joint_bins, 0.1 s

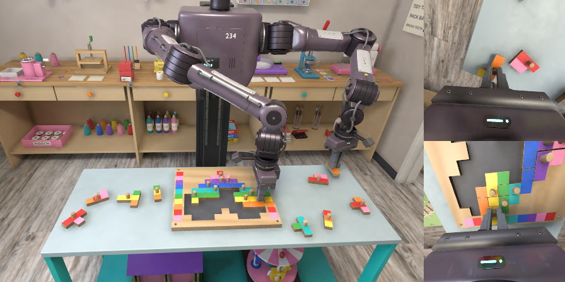R joints 89 -16 -115 57 -69 12 75, 481 117 33, 0 -1 -100, -100 0 0, 10. L joints 108 91 -129 114 -72 -8 -47, 337 425 45, 0 0 -100, 36 -93 0, 10. Torso joints 710. Base. Camera 1133 -95 651, -84 7 -53, 6 100 3

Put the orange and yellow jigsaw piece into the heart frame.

128 128 128 128 128 128 128 59 129 121 132 134 125 131 150 1 128 128 128 128
